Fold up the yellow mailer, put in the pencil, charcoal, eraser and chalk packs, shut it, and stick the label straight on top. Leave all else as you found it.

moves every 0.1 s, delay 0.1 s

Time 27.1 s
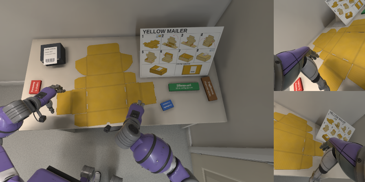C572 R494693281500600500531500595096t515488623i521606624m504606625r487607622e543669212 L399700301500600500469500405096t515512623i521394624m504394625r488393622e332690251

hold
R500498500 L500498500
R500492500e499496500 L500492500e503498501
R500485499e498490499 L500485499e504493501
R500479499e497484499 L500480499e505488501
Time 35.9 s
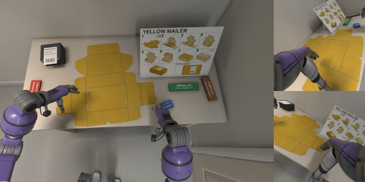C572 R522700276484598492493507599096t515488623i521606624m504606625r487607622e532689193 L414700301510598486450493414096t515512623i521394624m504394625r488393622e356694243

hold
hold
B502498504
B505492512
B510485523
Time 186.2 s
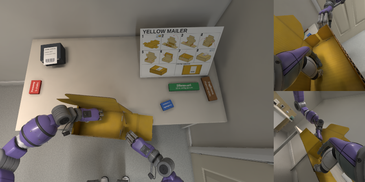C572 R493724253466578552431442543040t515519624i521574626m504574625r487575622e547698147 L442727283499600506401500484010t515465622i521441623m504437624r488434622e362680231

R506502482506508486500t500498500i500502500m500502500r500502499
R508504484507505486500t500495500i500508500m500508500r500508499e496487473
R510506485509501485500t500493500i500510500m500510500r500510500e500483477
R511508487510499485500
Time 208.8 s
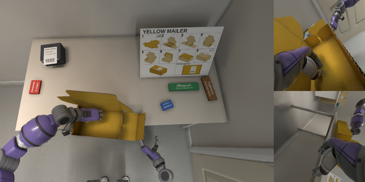C572 R518745259518537591402500519060t515509625i521584626m504584625r487585622e531707141 L442727283499600506401500484011t515465622i521441623m504437624r488434622e362680231

R486502504500499500500
R475502507500498500500
R469502509499497500500
R470501508499497501500
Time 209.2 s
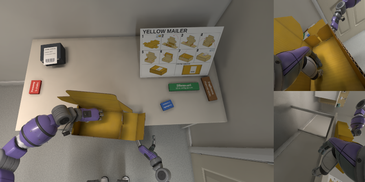C572 R511746260516537591401501517060t515509625i521584626m504584625r487585622e529708143 L442727283499600506401500484011t515465622i521441623m504437624r488434622e362680231

R481497506501498505500
R494493503501499509500
R500495501
R501498501
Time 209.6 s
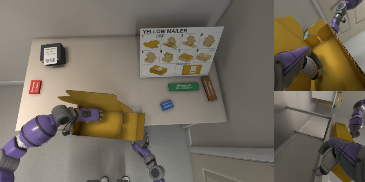C572 R504744262511538592401493515060t515509625i521584626m504584625r487585622e528710144 L442727283499600506401500484011t515465622i521441623m504437624r488434622e362680231

R500500501501500501500
hold
hold
R500500501
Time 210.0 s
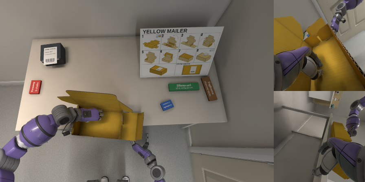C572 R504744262511537592401491515060t515509625i521584626m504584625r487585622e527710144 L442727283499600506401500484011t515465622i521441623m504437624r488434622e362680231

R501498501499500502500r501500499
R502497501500500504500
R502496501500500506500
R502495501500500506500
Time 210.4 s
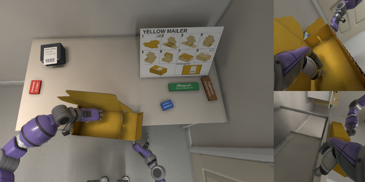C572 R504743262509537592402488515060t515509625i521584626m504584625r488585621e527710144 L442727283499600506401500484011t515465622i521441623m504437624r488434622e362680231

R502494501501500506500r499500500
R501494501501500507500
R500494501500500507500r499500501
R499494502500500507500
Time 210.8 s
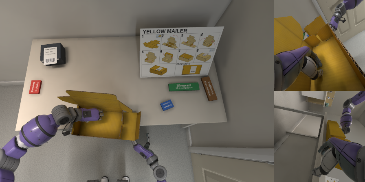C572 R505740262506537593403478515060t515509625i521584626m504584625r488584621e525711144 L442727283499600506401500484011t515465622i521441623m504437624r488434622e362680231

R499495502500500507500r499501501
R499495501500500507500
R499494501500500507500r498501500
R499495501500499507500
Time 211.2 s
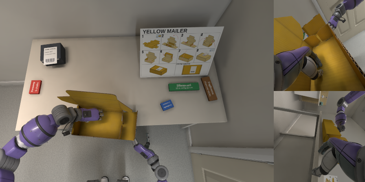C572 R505738262502537593406469514060t515509625i521584626m504584625r488585622e523711144 L442727283499600506401500484011t515465622i521441623m504437624r488434622e362680231

R499496501500499506500
R500498501500500503500
Rr500501499
hold
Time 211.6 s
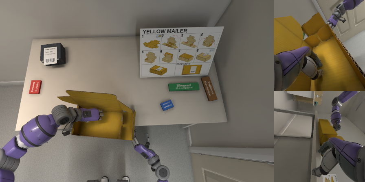C572 R504736262499536593408463514060t515509625i521584626m504584625r487584622e523712144 L442727283499600506401500484011t515465622i521441623m504437624r488434622e362680231

hold
R512507498499501493500r500502500
R525512496498501485500
R531505496496501483500e531483495
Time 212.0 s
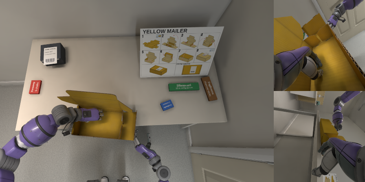C572 R510739261504537593405473515060t515509625i521584626m504584625r487585621e525710143 L442727283499600506401500484011t515465622i521441623m504437624r488434622e362680231

R530491498494501486500
R527473501492501490500r501499500
R522458504492501493500
R510451506495500496500
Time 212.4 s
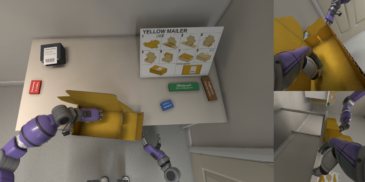C572 R522728261512545588402490518060t515509625i521584626m504584625r488585621e546697143 L442727283499600506401500484011t515465622i521441623m504437624r488434622e362680231

R501449508498500499500
R496448509e519484511
R493450509e513492513
R487457511e509498518
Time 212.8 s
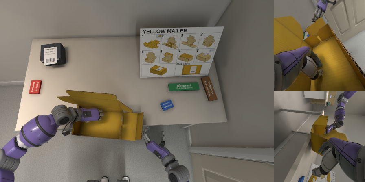C572 R521706264512547588402492518060t515509625i521584626m504584625r488585621e556688148 L442727283499600506401500484011t515465622i521441623m504437624r488434622e362680231

R479466513e505505524
R467479514e497516531
R458491516e487527537
R459498521e482529541
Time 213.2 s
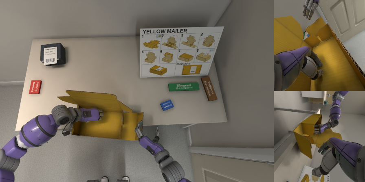C572 R508696269513547587402492518060t515509625i521584626m504584625r488585621e555695161 L442727283499600506401500484011t515465622i521441623m504437624r488434622e362680231

R465500527e480525544
R480502535e485515543
R493502543e491506542
R501503546e494500540
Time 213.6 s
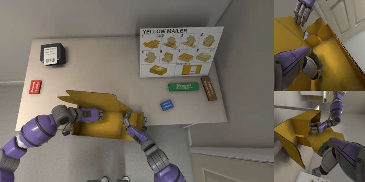C572 R498696283513547588402492518060t515509625i521584626m504584625r488585621e549702179 L442727283499600506401500484011t515465622i521441623m504437624r488434622e362680231

R502503543e494499536
R501502527r499501500
hold
R501501502
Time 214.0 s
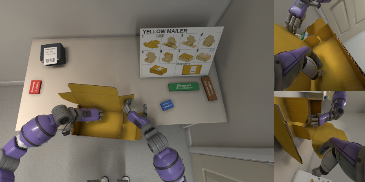C572 R499697295512547588402492518060t515509625i521584626m504584625r488584621e547702189 L442727283499600506401500484011t515465622i521441623m504437624r488434622e362680231

R501501498
R506501481r499501501
R513501463
R522501457e521485449
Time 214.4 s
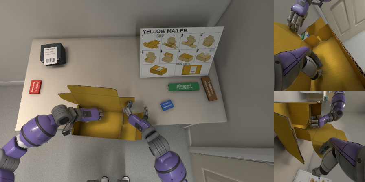C572 R502697286512547588402491518060t515509625i521584626m504584625r487585622e551700181 L442727283499600506401500484011t515465622i521441623m504437624r488434622e362680231

R528502460r501500500e521479446
R534504464e520472447
R537507468r501499499e516470449
R532515475e506477456
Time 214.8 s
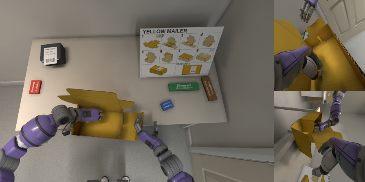C572 R515698270512547588402491518060t515509625i521584626m504584625r488585622e559689158 L442727283499600506401500484011t515465622i521441623m504437624r488434622e362680231

R526525479501500500500e498486462
R516536485503500501500
R508546489503501501500
R504552493503501501500
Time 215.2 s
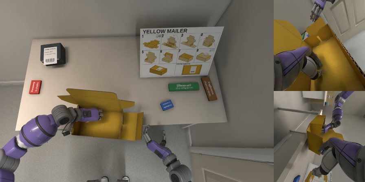C572 R522712263511544589402489517060t515509625i521584626m504584625r488584621e556688145 L442727283499600506401500484011t515465622i521441623m504437624r488434622e362680231

R501553494503500501500
R499551494504499501500
R494550495504500501500
R482544499503500500500
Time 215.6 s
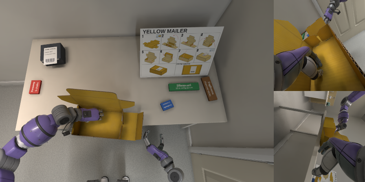C572 R522733260510539592402486517060t515509625i521584626m504584625r488584621e538703141 L442727283499600506401500484011t515465622i521441623m504437624r488434622e362680231

R473538502502500499500
R480522502
hold
hold
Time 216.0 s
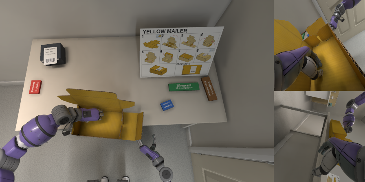C572 R514744260510537592402486516060t515509625i521584626m504584625r488584621e528709143 L442727283499600506401500484011t515465622i521441623m504437624r488434622e362680231

hold
hold
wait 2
R501501501
hold
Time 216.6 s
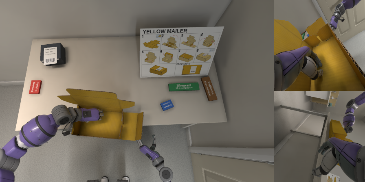C572 R514744260510537592402487516060t515509625i521584626m504584625r488584621e529709142 L442727283499600506401500484011t515465622i521441623m504437624r488434622e362680231

hold
hold
R484502504500499498500
R471503507499499496500e502501506
R477496506500499501500e502501505
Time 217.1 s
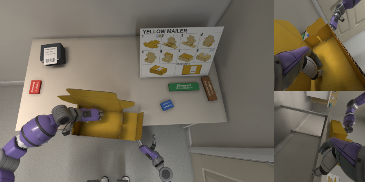C572 R510744261510537592402488515060t515509625i521584626m504584625r488584621e529709144 L442727283499600506401500484011t515465622i521441623m504437624r488434622e362680231

R490489503501499508500
R497486502501499514500
R498485502501499516500
R497485502500499517500
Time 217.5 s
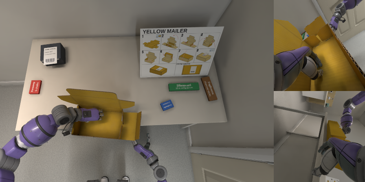C572 R505740262504537593404476514060t515509625i521584626m504584625r488584621e527710144 L442727283499600506401500484011t515465622i521441623m504437624r488434622e362680231

R495486502499499518500r499501501
R494486502498498517500
R492487502497497516500
R489487503495496516500e506499506
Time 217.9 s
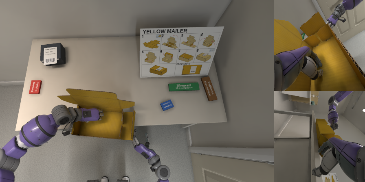C572 R503733262492538592413453513060t515509625i521584626m505583625r487585622e525711145 L442727283499600506401500484011t515465622i521441623m504437624r488434622e362680231

R488487503494495516500m499502500e510498507
R487487502493494515500r500500499
R487485502493493513500
R489477504493492509500
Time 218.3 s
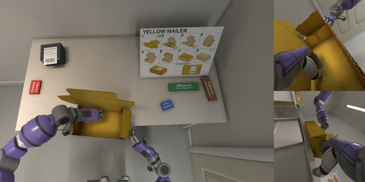C572 R497728263476543587425435511060t515509625i521584626m504584625r487585622e530710148 L442727283499600506401500484011t515465622i521441623m504437624r488434622e362680231

R492470505493492505500
R493466505493492503500m500502500
R493467504494492503500e536481518
R496479503496495502500i500502499m501500500e523486513
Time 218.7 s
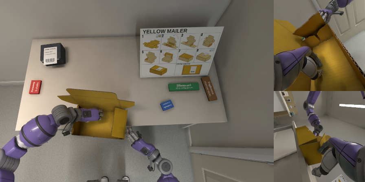C572 R493715264463549579429430510060t515509625i521583626m504585625r487585621e544704155 L442727283499600506401500484011t515465622i521441623m504437624r488434622e362680231

R499493502498498501500m500499500
Rm500499500
Ri501502500
hold
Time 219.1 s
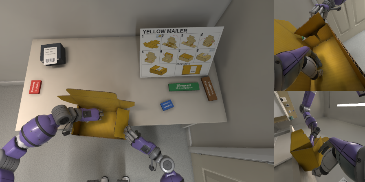C572 R492711264460550576430430509060t515509625i521584625m504584625r487585621e546702156 L442727283499600506401500484011t515465622i521441623m504437624r488434622e362680231

hold
R499501502
hold
hold
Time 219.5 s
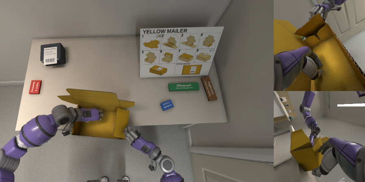C572 R492711264460550577430430509061t515509625i521585625m504584625r487585621e546703156 L442727283499600506401500484011t515465622i521441623m504437624r488434622e362680231

R500501502
hold
Ri500500501
R499500502
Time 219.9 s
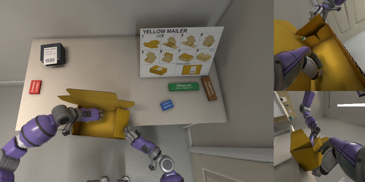C572 R492711264460550577430430509061t515509625i521585625m504584625r487585621e546703156 L442727283499600506401500484011t515465622i521441623m504437624r488434622e362680231

R489499506496495500500
R477497511492489501500
R474496513489486501500
R478495512488486501500
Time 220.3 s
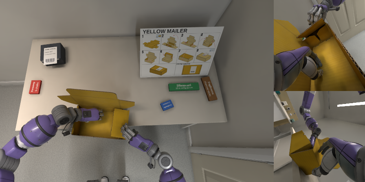C572 R485710267452555568430429507061t515509625i521585626m504584625r487585621e551700168 L442727283499600506401500484011t515465622i521441623m504437624r488434622e362680231

R485493510487486501500
R490492509486487501500i500500499e511486538
R492493508486488499500t500503500i500501500m500499500r500496500e509485536
R492494508487488497500t500509500i500498500m500498500r500495500e506485535
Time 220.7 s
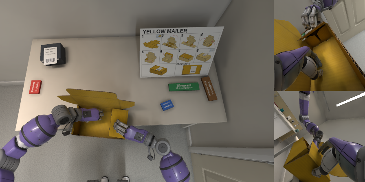C572 R479708270440566545429430507063t515507625i521585626m504584625r487585621e556695184 L442727283499600506401500484011t515465622i521441623m504437624r488434622e362680231

R492495508488489495500e502486535
R491496507488490492500e499487534
R491498505490493488500t500507499i500497499m500497499r500498500e500485530
R492499504494496485500t500507499r500497500
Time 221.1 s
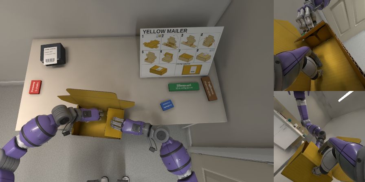C572 R475706271441578523422438507055t515513625i521583626m504583625r487580621e556689198 L442727283499600506401500484011t515465622i521441623m504437624r488434622e362680231

R493501502497499483500t500496500i500502500m500502500r500505500
R493502502498500482500t499493500
R494504502498500482500t499492500
R494504502498500482500t500496500i500502500
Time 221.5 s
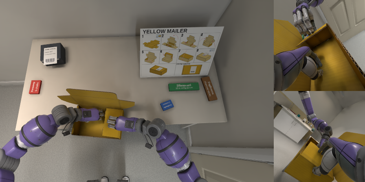C572 R473707272462591517409460508059t515510624i521584626m504583625r487584621e556682207 L442727283499600506401500484011t515465622i521441623m504437624r488434622e362680231

R495504503501501484500t501500500
R497505504503501489500t500502500
R498507504504501491500t500502500
R498507505504501491500t500502500
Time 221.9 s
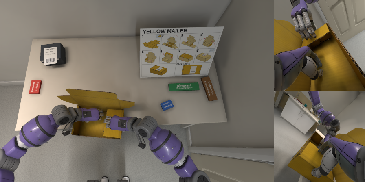C572 R472709273482596519402480509062t515508624i521585625m504584625r487585621e554680212 L442727283499600506401500484011t515465622i521441623m504437624r488434622e362680231

R498511506506501489500t500502500i499499500
R497516507508501486500t500503500m500499500r500498500
R499517508509500488500t500505500i500498500r500495500
R501516509510500492500t501515499i500492500m500496500
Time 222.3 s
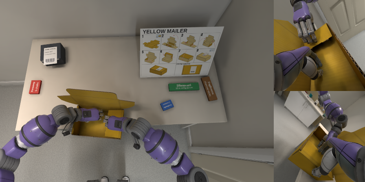C572 R472714275499596529400496509060t515509624i520586625m504583625r487584621e552681215 L442727283499600506401500484011t515465622i521441623m504437624r488434622e362680231

R503514508511500496500t501527496i500484499m500493499
R503511507511500498500t501524496
R503509508510500499500t501525495i500484498m500491499r500498500
R502509509510500500500t500525494i500486498m500491499r500492500
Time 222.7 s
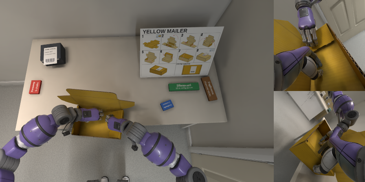C572 R474719278505590543400501509040t517521623i521575625m504577624r487580621e553683212 L442727283499600506401500484011t514465622i521442623m504437624r488434622e362680231

R502508509511500500500t500525493i500487497m500491498r500491500
R501507509510499500500t500525493i500488498m500492499r500491500
R501506507507499500500t502523493i499488497m500493499r500493500
R501506504t502522493i499489497
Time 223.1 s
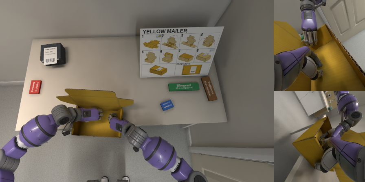C572 R476720281506583556400501509019t515532622i521566624m504566623r487570621e554684208 L441727283499600506401500483012t513466623i521442623m504437625r488434622e362680231

R502506503i499488496
R503507503i500487496m501496499
R504507504t503521492i500486496
R504507503t503523491i500482495m501492498r500496500
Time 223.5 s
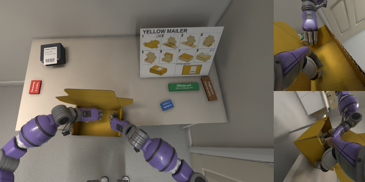C572 R477720281505582558400500509018t515534622i521567624m504566624r487567621e555683207 L441727283499600506401500483012t513466623i521442623m504437625r488434622e362680231

R505508503
R506508503t503522492i499481494m500490497
R507508503r501495499
R508508503
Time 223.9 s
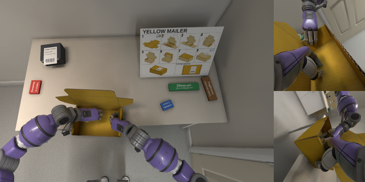C572 R477720281504582558400499508017t515535622i521568625m504566624r487564622e556683207 L441727283499600506401500483012t513466623i521441623m504436625r488434622e362680231

R507508504
R506508505t503520492i500480494m501489496r500495498
hold
R506508505
hold
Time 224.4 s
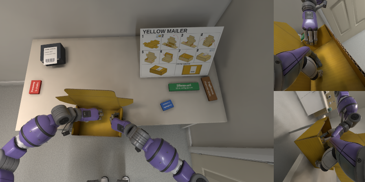C572 R477720281504582558400499508017t516535622i522568625m504566624r487563621e556683207 L441727283499600506401500483012t513466623i521441623m504436625r488434622e362680231

hold
hold
Rm500488495
hold
hold
hold
hold
Rt502519493
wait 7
Rm500487494r501496499
hold
R506507504
R505505504499500499500
R504502504499498499500
R503500503500497499500
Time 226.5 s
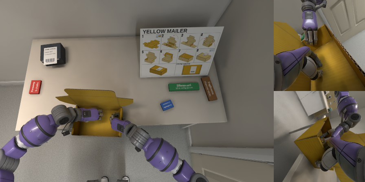C572 R477720281503582557400500506016t516535622i522567625m504565623r488562621e556682207 L441727283499600506401500483012t513466623i521441623m504436625r488434622e362680231

R502498503500498499500
hold
R502499502500500500500t501521493i498479493m501487495r500497499
hold
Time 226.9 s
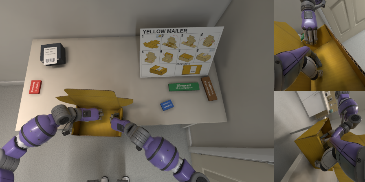C572 R477720281503582557400501504016t517534623i521566625m504564623r488561621e556682208 L441727283499600506401500483012t513466623i521441623m504437625r488434622e362680231

hold
R502500503t501523491r500497499
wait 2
R504500503500500504500
R505499503500500509500
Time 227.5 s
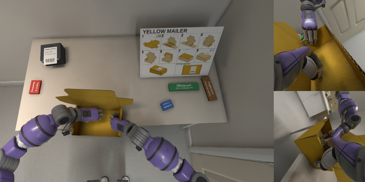C572 R477720281501582557400499503015t517534623i520565625m504563624r488560621e556682207 L441727283499600506401500483012t513466623i521441623m504436625r488434622e362680231

R505499503500501511500t500523491i500481493m501488494e509494491
R504499503501501511500t500523491i500481493m501486493
R504499503501500511500
R504498503500500510500
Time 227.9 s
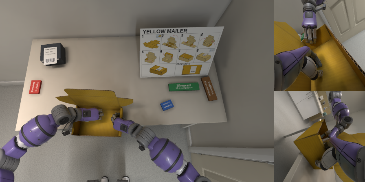C572 R478720281489581558401484503008t517537623i521560624m505560623r487561621e559680204 L441727283499600506401500483012t513466623i521442623m504437625r488434622e362680231

R503498503500501507500t500521492i500486495m500487494r501495498
Ri500490496r501494498
hold
Rt500521491i499490496m500487493
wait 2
Rt500515495i499493498m500489494r500495498
R501499503501500500500t499511497i500496499m500491496
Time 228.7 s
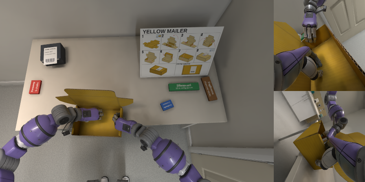C572 R478720281485580557402479504005t516538623i521557623m504559623r488561621e560680202 L441727283499600506401500483012t513466623i521442623m504437625r488434622e362680231

R500501503500500495500t499509497i500498499m501493497r500496498
R499504503500501490500t499507498i500499500m501494498
R498507504500501488500t499506498i499500500m501495498r500497499
R497509504499501488500t499504499m500496499r500498499
